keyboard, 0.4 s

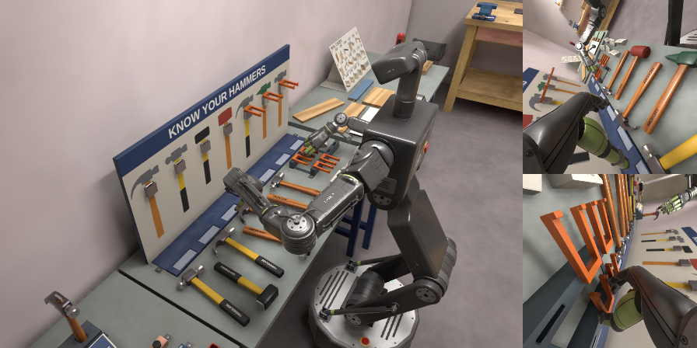R 202 1135 1602, -56 75 35, -53 0 -85, 40, tips 15 19 124, 24 75 125, 6 74 125, -10 40 62, -21 39 56. L -67 982 1083, -26 94 23, -67 0 -74, 96, tips 15 12 123, 21 -106 124, 4 -106 125, -13 -107 122, -28 -104 102. Base. Camera 1186, -1 62 78, 100 2 0

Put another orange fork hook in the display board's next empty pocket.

R> r2 x15 ring 0 0 -3 little 0 0 -1
